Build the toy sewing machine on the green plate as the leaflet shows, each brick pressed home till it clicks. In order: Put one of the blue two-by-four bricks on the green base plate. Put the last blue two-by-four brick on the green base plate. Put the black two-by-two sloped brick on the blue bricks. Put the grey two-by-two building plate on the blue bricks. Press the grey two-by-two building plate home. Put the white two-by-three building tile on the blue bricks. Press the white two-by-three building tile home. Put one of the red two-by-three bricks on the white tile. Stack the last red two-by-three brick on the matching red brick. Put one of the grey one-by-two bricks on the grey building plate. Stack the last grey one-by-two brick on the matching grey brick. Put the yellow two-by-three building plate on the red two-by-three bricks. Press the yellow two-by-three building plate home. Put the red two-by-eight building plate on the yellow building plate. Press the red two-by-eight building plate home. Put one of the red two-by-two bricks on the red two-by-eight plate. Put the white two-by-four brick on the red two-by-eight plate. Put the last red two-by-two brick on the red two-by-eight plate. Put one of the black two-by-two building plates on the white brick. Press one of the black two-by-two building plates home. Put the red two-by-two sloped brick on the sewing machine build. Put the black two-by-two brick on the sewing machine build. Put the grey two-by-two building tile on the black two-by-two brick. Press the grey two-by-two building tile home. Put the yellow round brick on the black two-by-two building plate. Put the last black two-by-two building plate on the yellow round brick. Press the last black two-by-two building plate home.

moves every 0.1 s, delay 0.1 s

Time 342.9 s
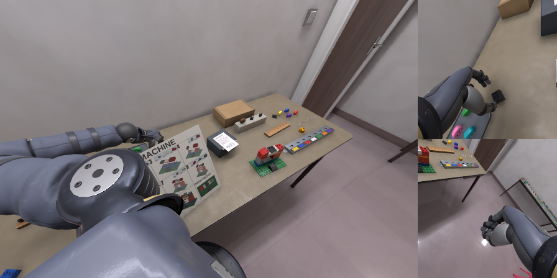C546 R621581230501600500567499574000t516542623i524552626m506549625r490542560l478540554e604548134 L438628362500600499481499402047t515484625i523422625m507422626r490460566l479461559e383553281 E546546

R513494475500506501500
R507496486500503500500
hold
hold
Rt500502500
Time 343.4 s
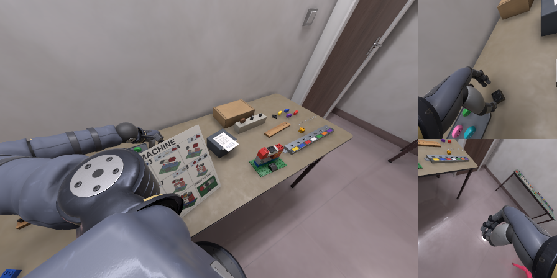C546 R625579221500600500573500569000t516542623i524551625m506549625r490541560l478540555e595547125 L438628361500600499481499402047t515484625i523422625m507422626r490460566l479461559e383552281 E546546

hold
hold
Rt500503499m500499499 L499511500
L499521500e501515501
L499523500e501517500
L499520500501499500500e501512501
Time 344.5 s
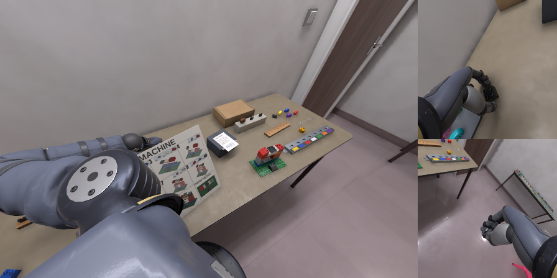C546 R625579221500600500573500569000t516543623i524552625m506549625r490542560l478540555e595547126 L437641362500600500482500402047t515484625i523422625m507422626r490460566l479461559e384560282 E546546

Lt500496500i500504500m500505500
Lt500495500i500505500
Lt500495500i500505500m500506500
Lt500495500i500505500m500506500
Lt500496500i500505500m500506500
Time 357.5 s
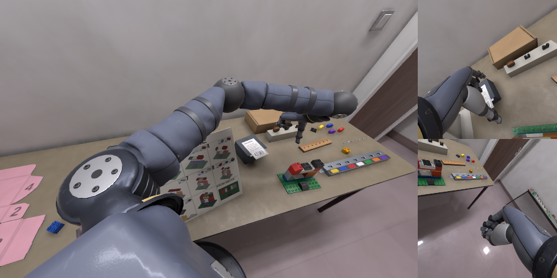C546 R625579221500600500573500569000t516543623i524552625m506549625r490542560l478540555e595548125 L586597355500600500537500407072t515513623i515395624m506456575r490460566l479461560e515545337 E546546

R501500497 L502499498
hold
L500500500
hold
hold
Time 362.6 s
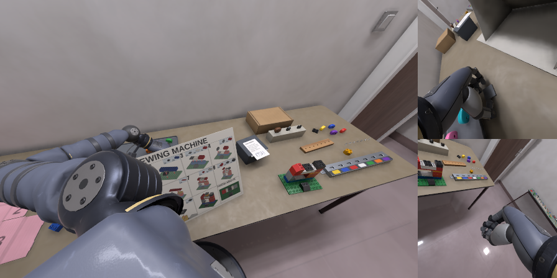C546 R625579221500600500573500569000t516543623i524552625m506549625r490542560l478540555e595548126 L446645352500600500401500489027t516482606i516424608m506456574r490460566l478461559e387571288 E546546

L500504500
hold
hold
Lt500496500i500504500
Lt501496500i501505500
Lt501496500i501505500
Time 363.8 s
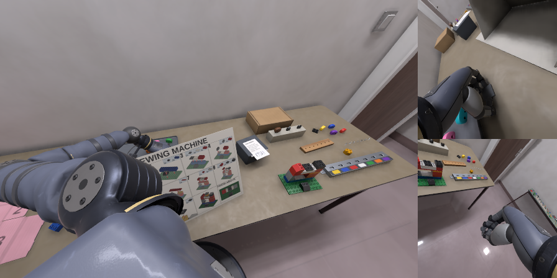C546 R625579221500600500573500569000t516543623i524552625m506549625r490542560l478540555e595548126 L447647352500600500401500489017t517477607i517434608m506456574r490460566l478461559e387571288 E546546

Li501503498m500500497r500500497
Lt500496499i501505499m500500497r500500497l501500497
Li501506499m500500497r500500497
Lm500500497r500500497l500500498
Lm500500497r500500497l500500498
hold
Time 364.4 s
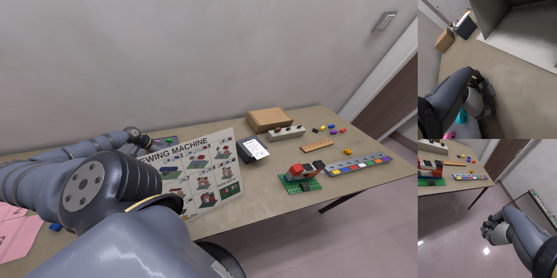C546 R625579221500600500573500569000t516543623i524552625m506549625r490542560l478540555e595548126 L447646352500600500401500489016t517475607i517433608m506456570r490460561l479461556e387571288 E546546

L500499500t500496498i501506497m500500497r500499498l500499498
L500490500t500492497i501509496m500500497
L500477500500501500500t501491496i502511495m500500497r500499498l500499498e498495496
L500463500500504500500m500499498e497492495
L500453500500507500500t500491496m500499498r499499498l500499498e496488497
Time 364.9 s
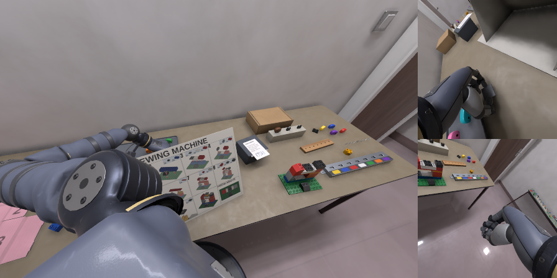C546 R625579221500600500573500569000t516543623i524552625m506549625r490542560l478540555e595548125 L447642352500600500401500489016t517475607i517433608m506456565r490459558l479460553e387570287 E546546

L500448499500509500500e497487501
L501446500500510500500e498489504
L501446500500510500500r500498499l500499500e500491508
L500447500499510500500e501491512
L500446500499510500500e501491513
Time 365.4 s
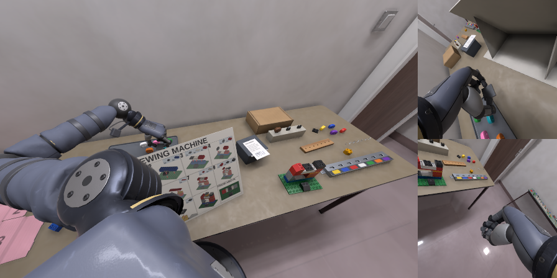C546 R625579221500600500573500569000t516543623i524552625m506549625r490542560l478540555e595548126 L447613352500600501400500505016t518475607i518433608m506455563r490458556l478458551e385564288 E546546

L500446501500509500500e502491515
L500446501500509500500e504492519
L501447500499510500500e505491522
L503447499499510500500e507489526
L507448498499509501500e509491528
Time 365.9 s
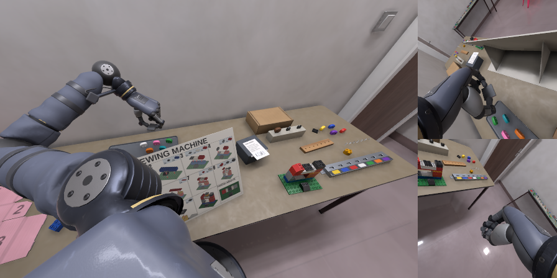C546 R625579221500600500573500569000t516543623i524552625m506549625r490542560l478540555e595548126 L447587352500600501402500521016t518475607i518433608m506455563r490457556l478458551e387559296 E546546

L516451495500509501500
L525456491500510500500
L535467487499510500500
L544477484499510500500
L548488482499509500500
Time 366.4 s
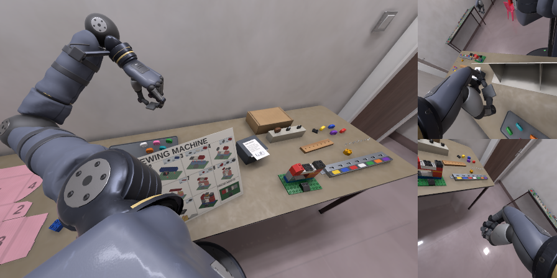C546 R625580221500600500573500569000t516543623i524552625m506549625r490542560l478540555e595548126 L457560348500600501409500541016t517475607i518433608m506455563r490457556l478458551e394554312 E546546

L550495481500509500500
L550499481500509499500
L550500481500510499500
L550500481500510499500
L551500481500509499500
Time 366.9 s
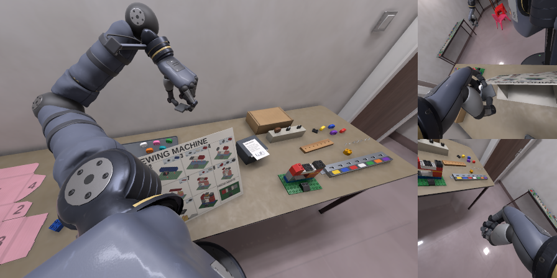C546 R625580221500600500573500569000t516543623i524552625m506549625r490542560l478540555e595548126 L484556337499600500418499557016t517475607i518433608m506455563r490457556l478458551e405548328 E546546

L551501481499509500500
L550501481499509500500
L550500482500509499500e544488526
L550501482500509499500e546488523
L549506481500509499500e548492520
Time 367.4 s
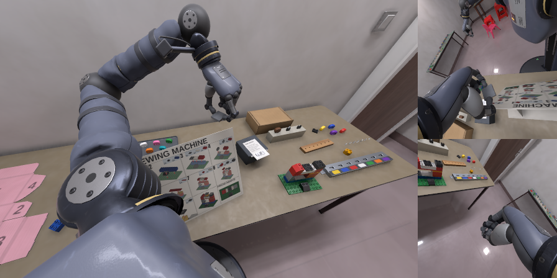C546 R625580221500600500573500569000t516543623i524552625m506549625r490542560l478540555e595548125 L512556326499600500429499571016t517475607i518433608m506455563r490457556l478458551e427542344 E546546

L548513482500509499500e547495516
L542524485500510499500
L534534487500510499500
L523544491500509499500
L514549495500509499500
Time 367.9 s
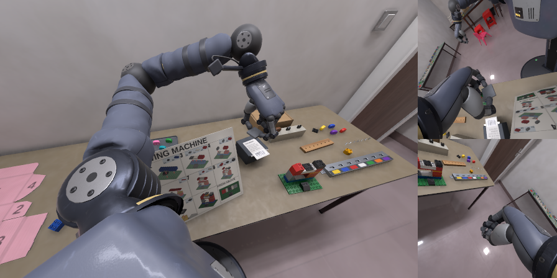C546 R625579221500600500573500569000t516543623i524552625m506549625r490542560l478540555e595548126 L534564318499600500442500581016t517475607i518433608m506455563r490457556l478458551e451541352 E546546

L506551498500509499500e505519502
L501550500500509500500e502515501
L499543500500507500500
L500533500500505499500
L500518500
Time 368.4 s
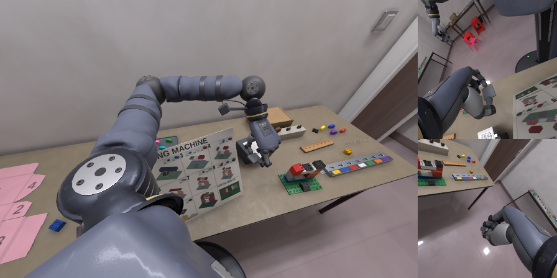C546 R625579221500600500573500569000t516543623i524552625m506549625r490542560l478540555e595548126 L540593315499600500457500590016t517475607i518433608m506455563r490457556l478458551e456550353 E546546

hold
hold
hold
hold
B500500499
B500500490
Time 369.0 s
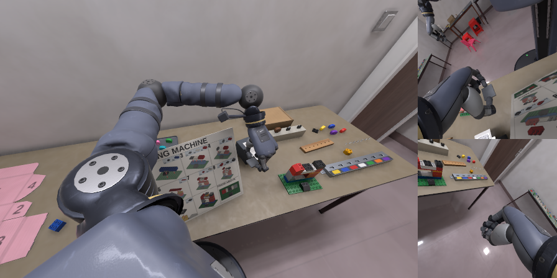C546 R625579221500600500573500569000t516543623i524552625m506549625r490542560l478540555e595548126 L540597315500600500459500591016t517475607i518433608m506455563r490457556l478458551e456552353 E546546

B500500473
R500500498 B500500455
L501500498 B500500443
B500500440
B500500443
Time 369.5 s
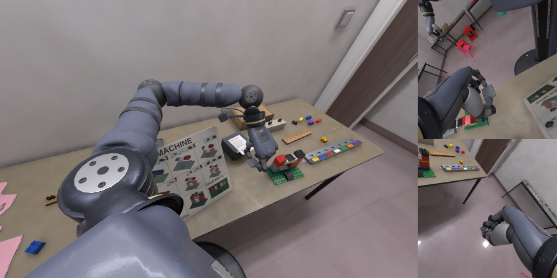C546 R625579221500600500573500569000t516543623i524552625m506549625r490542560l478540555e595548125 L540597315500600500459500591016t517475607i518433608m506455563r490457556l478458551e456552353 E546546

B500500453
B500500469
B501500487
R500500502 L499500501 B507500499
L499500502500500500500 B518500502
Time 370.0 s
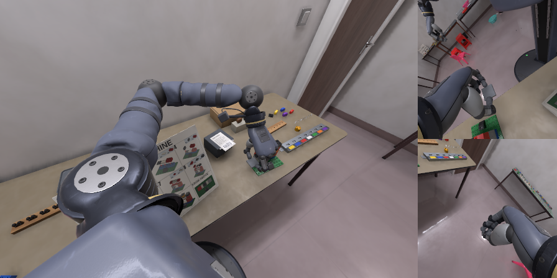C546 R625579221500600500573500569000t516543623i524552625m506549625r490542560l478540555e595548126 L540597315500600500459500591016t517475607i518433608m506455563r490457556l478458551e456552353 E546546

B531500502
B543500501
B553500501
B559500501
B561500501
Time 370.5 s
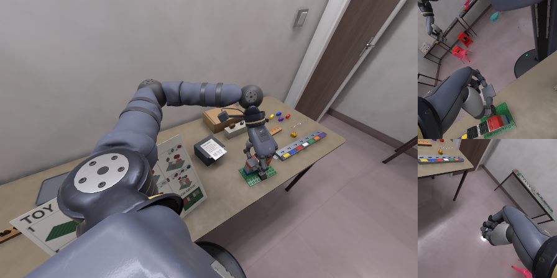C546 R625579221500600500573500569000t516543623i524552625m506549625r490542560l478540555e593548123 L540597316500600500459500591016t517475607i518433608m506455563r490457556l478458551e453552351 E546546

B561500501
B559500501
B554500501
B545500501
B534500501
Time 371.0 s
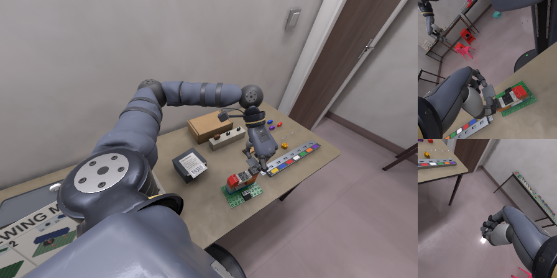C546 R625579221500600500573500569000t516543623i524552625m506549625r490542560l478540555e593548123 L539597315500600500459500591016t517475607i518433608m506455563r490457556l478458551e453552351 E546546

B521500501
B508500500
hold
hold
hold
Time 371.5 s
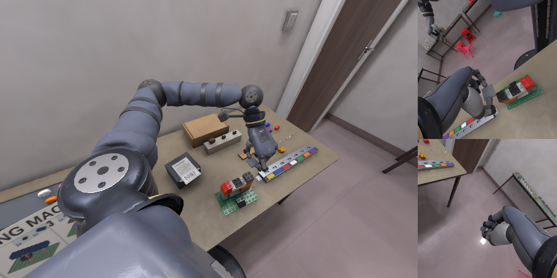C546 R625579221500600500573500569000t516543623i524552625m506549625r490542560l478540555e595548126 L540597316500600500459500591016t517475607i518433608m506455563r490457556l478458551e456552353 E546546

hold
L501513500
L500526497
L500531497500501500500
L501530498
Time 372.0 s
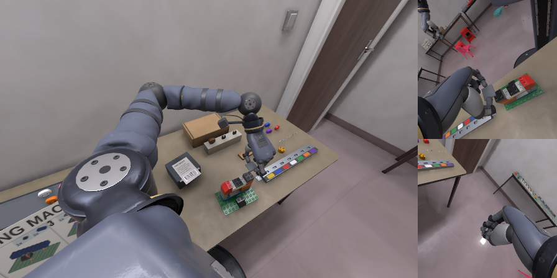C546 R625579221500600500573500569000t516543623i524552625m506549625r490542560l478540555e595548126 L540603315500600500459500591016t517475607i518433608m506455563r490457556l478458551e456555353 E546546

L501524499
L500516499
L500508500
hold
hold
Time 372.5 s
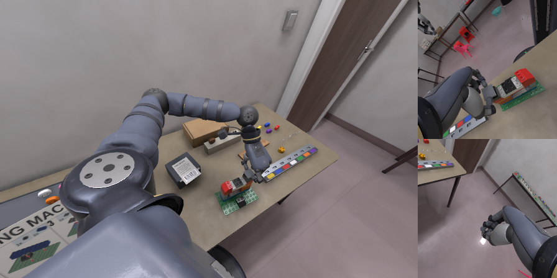C546 R625579221500600500573500569000t516543623i524552625m506549625r490542560l478540555e595548126 L540614314500600500460500592016t517475607i518433608m506455563r490457556l478458551e457560352 E546546

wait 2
L500500500500500504500
L501500500500499507500
L502500500500499508500
L502501500500500508500e514494502
L501504501
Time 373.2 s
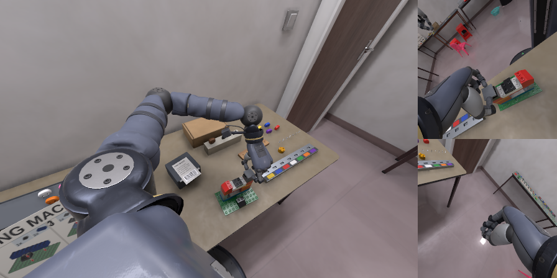C546 R625579221500600500573500569000t516543623i524552625m506549625r490542560l478540555e595548126 L540614314492600500459497591016t517475607i518433608m506455563r490457556l478458551e460559353 E546546

L500507500
L500507500
L500505500
Li501510496
L500502500
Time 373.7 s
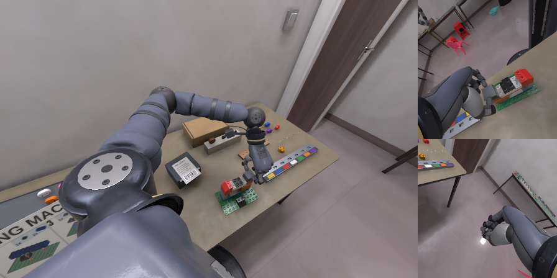C546 R625579221500600500573500569000t516543623i524552625m506549625r490542560l478540555e595548126 L540616315488599500460495591016t518475607i518433608m506455563r490457556l478458551e463558353 E546546

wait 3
L500501501
Lt500493497i501508497
L501500501t500498499i500503499
Lt500501500i500499500
Lt500503500i500498500
Lt500504501i500496500
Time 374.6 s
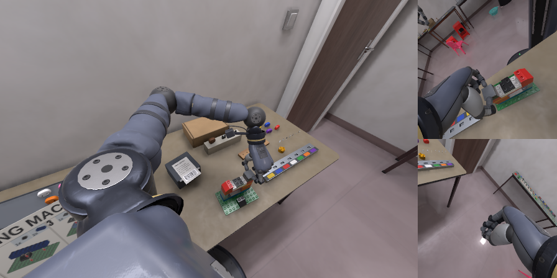C546 R625579221500600500573500569000t516543623i524552625m506549625r490542560l478540555e595548126 L540616315488599500460495591017t517476607i517433608m506455563r490457556l478458551e463558353 E546546

Lt499505500i499495500
Li499494499m500501505r500502503l501502503
Lt499501499m500502507r500501503l500501503
Li500498500m500501507r500502506l500501504
Lm500500506r500501503
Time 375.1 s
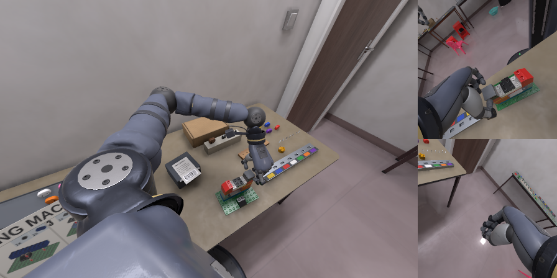C546 R625579221500600500573500569000t516543623i524552625m506549625r490542560l478540555e595548126 L541616315488599500460495591025t516481607i516425607m506457569r490458559l478459554e463558353 E546546

L499499500500500499500
L498495500500500493500r500500502l500500502
L497491502500500488500
L493493513500500491500m500500501r500500502
L490498522r500500502l501500501
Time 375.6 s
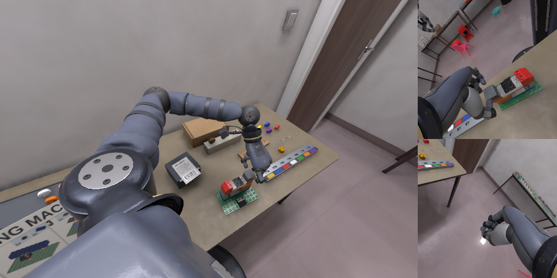C546 R625579221500600500573500569000t516543623i524552625m506549625r490542560l478540555e595548126 L540614316499600500460500591025t516481607i516425608m506457574r490459563l478460557e458558353 E546546

L493503517r500500502
L498506506
L500507500r500501501l500501501
L500507499
L500509499
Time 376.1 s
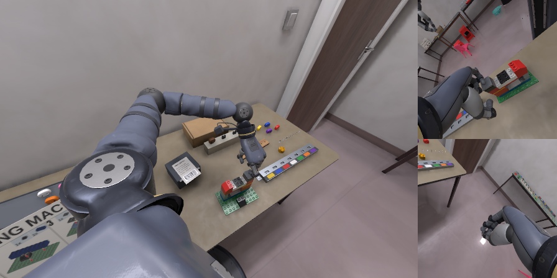C546 R625579221500600500573500569000t516543623i524552625m506549625r490542560l478540555e595548126 L538615322500600500460500591024t516481607i517426607m506457574r490460566l478460559e453559352 E546546

L500510500l501500501
L500511500
L499512500i499498503
L498512501i499497505
Li498495506
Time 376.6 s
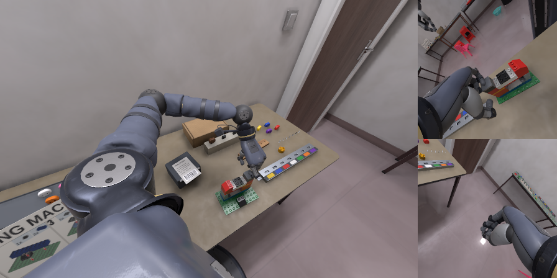C546 R625579221500600500573500569000t516543623i524552625m506549625r490542560l478540555e595548126 L538617321501600499459502591023t516480607i517429604m506457574r490460566l479460560e454560353 E546546

hold
Li498494507
Li498493508
hold
L498510502i498492508
L498502502i497491508
L498492503i497490508
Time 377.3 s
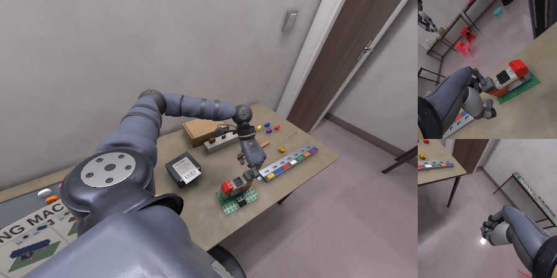C546 R625579221500600500573500569000t516543623i524552625m506549625r490542560l478540555e595548126 L538617321501600498460502591023t516480607i517428605m506457574r490460566l479460560e454560353 E546546

L499485502i498491506e499490501
L500480500i499495502
L500475499i501504496
L500473499i501507495
L500478500i501505496
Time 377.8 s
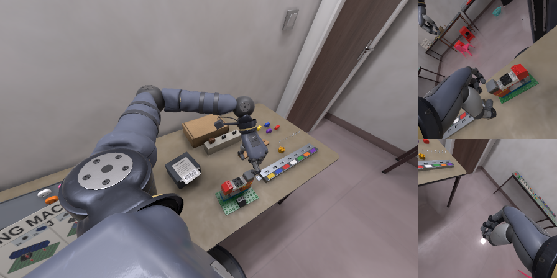C546 R625579221500600500573500569000t516543623i524552625m506549625r490542560l478540555e595548126 L538609322500600500460500591028t516481607i515419613m506457574r490460566l479460560e453556352 E546546

L500486500
L500493500i500501499
hold
hold
hold
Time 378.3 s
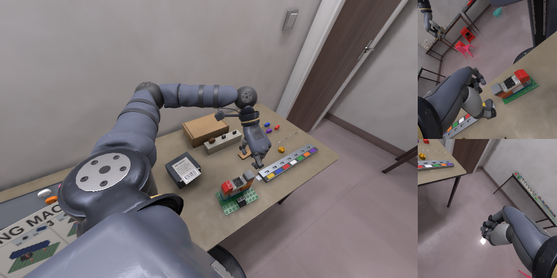C546 R625579221500600500573500569000t516543623i524552625m506549625r490542560l478540555e595548126 L538601321500600500460500591024t516480607i516426608m506457574r490460566l479460560e453554353 E546546

Lt500501501i500499502
L500500500t501505508i500493510m499499511
Lt503515515i501481516m499485535
Lt499525515i505474513m499463546
Lt499525507i507480505m501443535
Lt498515501i503491500m501459515
Lt499507499i503497500m501474502
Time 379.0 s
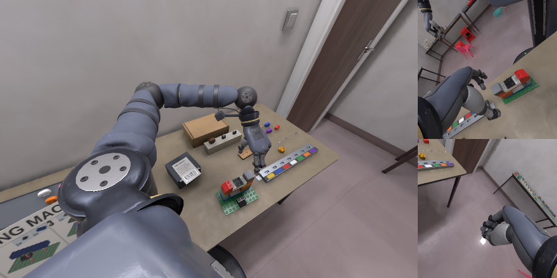C546 R625579221500600500573500569000t516543623i524552625m506549625r490542560l478540555e595548126 L538601321500600500460500591082t516505624i521397625m505420624r490460566l479460560e453554353 E546546

Lm501489499
hold
L504501503500496500500t500491502i501508501m500510500
L511504508500488500500t500488501i500512501m500512500
L515506511500483500500t499486501m500512500
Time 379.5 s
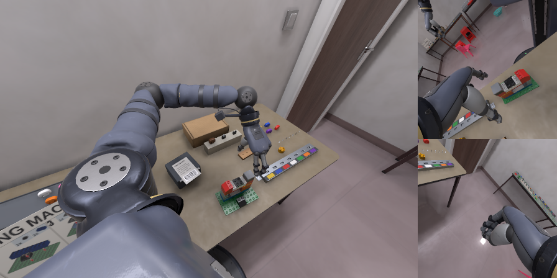C546 R625579221500600500573500569000t516543623i524552625m506549625r490542560l478540555e595548126 L538601322500600500457500590096t516510624i524398626m506397625r490460566l479460560e453554353 E546546

L516506513500481500500t499489500i500505498m500511500e501499500
L517506513500481500500t500489500i500507499m500512500e501498500
Re500499499 L517506512500481500500t500489500i500510500m500512500e502497501
L517506512500482500500t500491500i500512500m500505500e504498501
L517505512501482499500t500497500i500504500m500504500e503502500
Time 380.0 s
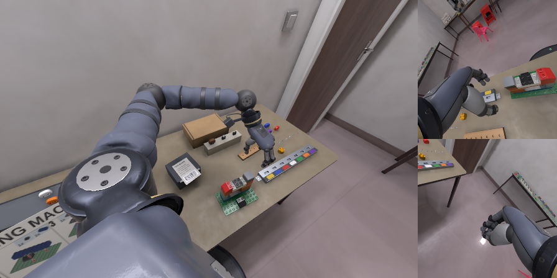C546 R625580221500600500573500569000t516543623i524552625m506549625r490542560l478540555e595548125 L547605328499600499429500571059t515490625i523414626m506418626r490460566l479460560e454555353 E546546

Re500500500 L517505512501481499500t500498500i500504500e503501500
L516507512500481500500e505499501
L516506513500482500500t500493499i500505499m500505499r500500498l500500499
L517505512500482500500t500498500i500501500m500502500r500499500l500501500
L517506512501481500500t500501500m500499500r500500501
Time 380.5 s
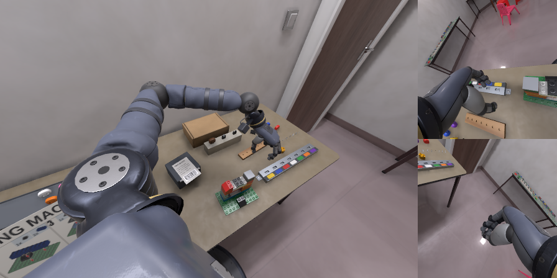C546 R625579221500600500573500569000t516543623i524552625m506549625r490542560l478540555e595548126 L556608334499600499411500545048t515485625i523422626m506422626r490460566l479460560e457554353 E546546

L516506512501481499500r500500501
L516505512500482499500t500501500
L516506512500482500500
L517507512500481500500
L517506513500481500500
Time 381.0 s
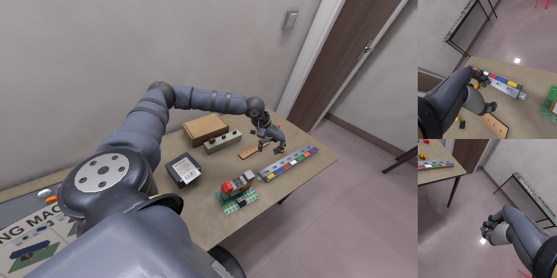C546 R625579221500600500573500569000t516543623i524552625m506549625r490542560l478540555e595548126 L566611342500600499400500508047t515484625i523423626m506422625r490460566l479461560e463554353 E546546

L516506512500482500500e516498500
L516506512501481500500e519500499
L516505512501481500500e518502499
Re500501500 L517506512500481500500
L517506512500481500500
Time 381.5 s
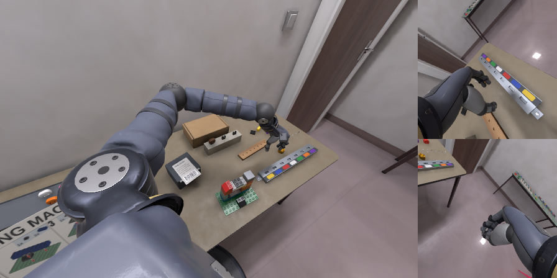C546 R625580221500600500573500569000t516543623i524552625m506549625r490542560l478540555e595548126 L574615348500600500403500476047t515484625i523423626m506422625r490460566l479461560e473555353 E546546

L517505512501482500500
L516507512500482500500
L517505512500481499500
L517506512501481500500
L516506512501482500500
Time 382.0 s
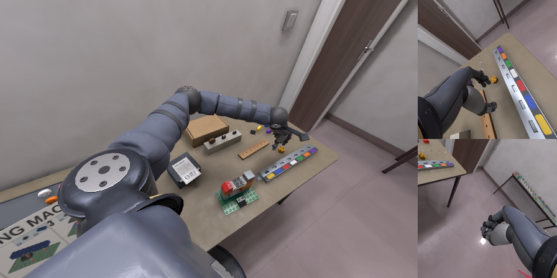C546 R625579221500600500573500569000t516543623i524552625m506549625r490542560l478540555e595548126 L585618355500600499419500441047t515484625i523423626m506422625r490460566l479461560e485557351 E546546

L516506512500482500500
L517506512500481500500
L517506512501481500500
L516507512501482500500
L516508511500482500500
